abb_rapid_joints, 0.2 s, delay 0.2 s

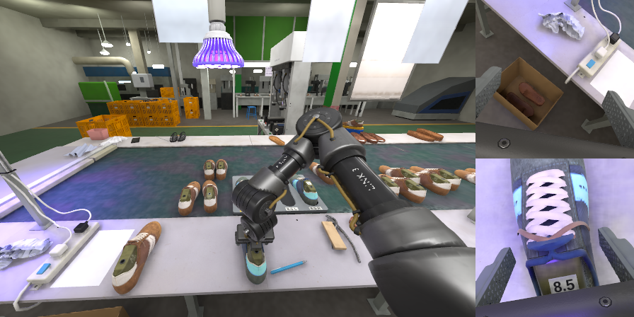R joints 112 23 -127 133 -70 -22 38, 468 -242 56, 37 -15 -92, -38 -93 0, 91. L joints 45 104 -21 140 -66 -15 -35, 428 512 272, 77 11 -62, 18 -98 5, 110. Torso joints 685. Base. Head -24 26. Camera 134 -37 578, 82 -36 -44, -41 -91 0
T_ROB_R: MoveAbsJ [112.4,22.9,-127.3,133.2,-69.9,-21.6,37.7], vmax, fine, tool0;
T_ROB_R: g_MoveTo 90.6;
T_ROB_L: MoveAbsJ [45.2,104.5,-20.9,139.5,-65.8,-14.6,-34.9], vmax, fine, tool0;
T_ROB_L: g_MoveTo 110.0;
Set_torso [685.4];
Set_base [0.0,0.0,0.0];
Set_head [-23.9,26.1];

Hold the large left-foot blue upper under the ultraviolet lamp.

T_ROB_R: MoveAbsJ [110.1,22.8,-127.9,131.9,-69.5,-23.9,36.9], vmax, fine, tool0;
T_ROB_L: MoveAbsJ [45.3,104.5,-21.1,139.5,-65.6,-14.5,-34.9], vmax, fine, tool0;
